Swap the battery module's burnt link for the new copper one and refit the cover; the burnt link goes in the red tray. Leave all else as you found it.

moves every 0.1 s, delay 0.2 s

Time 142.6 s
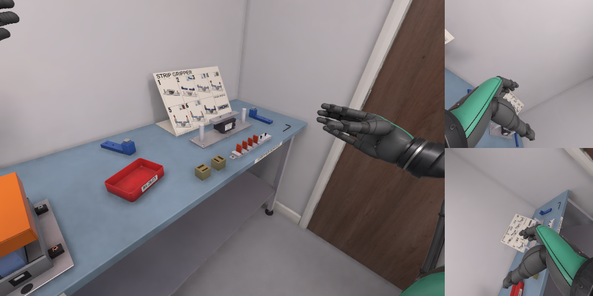C532 R563534341407492537536506593096t515488623i521606624m504606625r487607622l472604602e575606257 L444493322561483577578500438096t515512623i521394624m504394625r487393622l472396602e404577244 E478525

E652516
E646515
E625512
E594509
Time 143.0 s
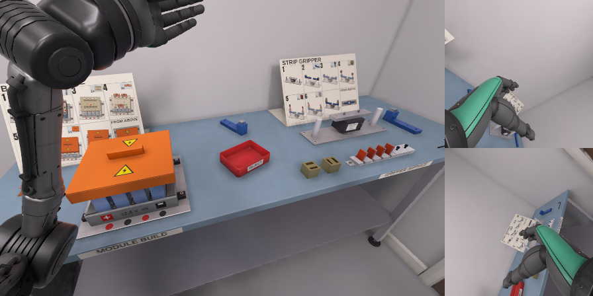C536 R615533290442492581581506558096t515488623i521606624m504606625r487607622l472604602e580605213 L504492339593483532532500405096t515512623i521394624m504394625r487393622l472396602e428575295 E511528

E557505
hold
hold
hold
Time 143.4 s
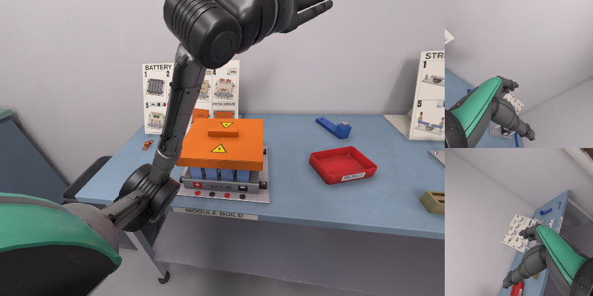C537 R630533245475492597597506525096t515488623i521606624m504606625r487607622l472604602e569605186 L544491331598483496496500400096t515512623i521394624m504394625r487393622l472396602e457575317 E533530

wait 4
Ri499500500m500492500r500498500
Ri497500500m500470494r500475500l501490505
Ri495500500m501447474r501445484l504460505
Ri495500500m502450454r502442458l507438483
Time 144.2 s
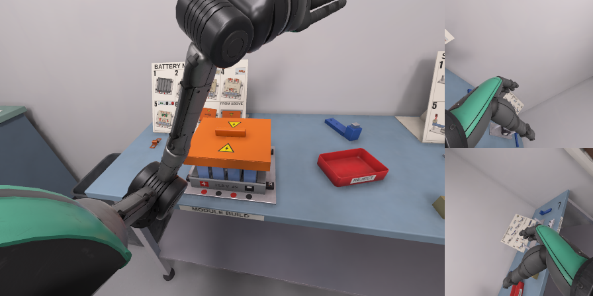C537 R630533240479492597597506522096t515488623i521606624m504606625r487607622l472604602e567605183 L548491329598483493492500400096t515512623i521394624m504394625r487393622l472396602e461575319 E535530

Rm502471458r502463448l506449456
Rr501489463l503477457
Rr501499485l500498475
Rm500500498r501500495l500501494
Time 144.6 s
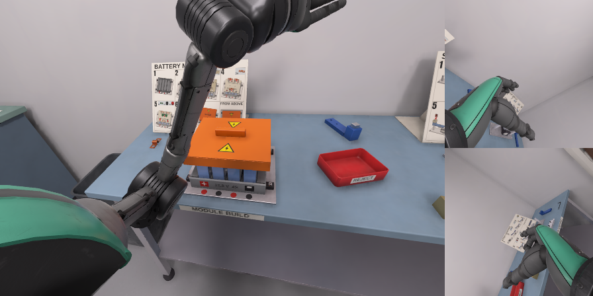C537 R630533240479492597597506522072t515488623i515605624m506545582r489541582l478541586e567605183 L548491329598483493492500400096t515512623i521394624m504394625r487393622l472396602e461575319 E535530

Rl501500498
Rr500500499l501500498
Li499500500m500508500r500503501
Li497500500m500530494r500525500l501510505
Li495500500m501553474r501555484l504540505
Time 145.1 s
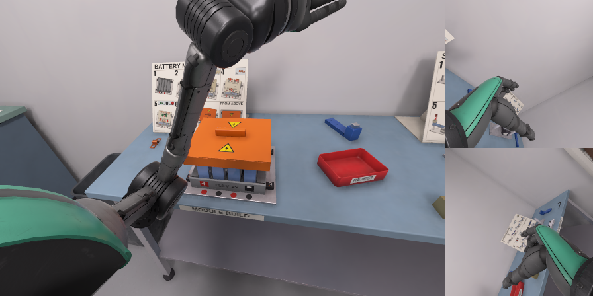C537 R630533240479492597597506522072t515488623i515605624m506544575r490540566l479538561e567605183 L548491329598483493492500400096t515512623i521394624m504394625r487393622l472396602e461575319 E535530

Li495500500m502550454r502558458l507562483
Lm502529458r502537448l506551456
Lr501512463l503523457
Lr501501484l500502475
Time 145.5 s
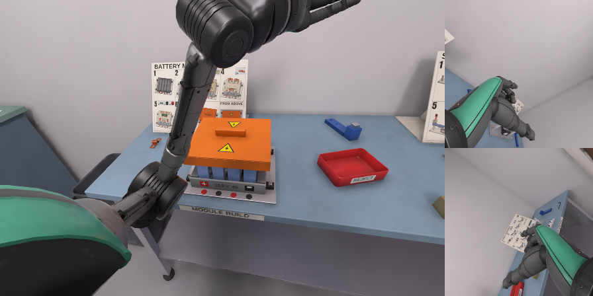C537 R630533240479492597597506522072t515488623i515605624m506544575r490540566l479538560e567605183 L548491329598483493492500400076t515512623i516395624m505448599r488449604l476439606e461575319 E535530

Lm500500498l500499494
Ll501500498
Ll501500498
R499500501t500503501i500491502 L499501501t500497501i500509502
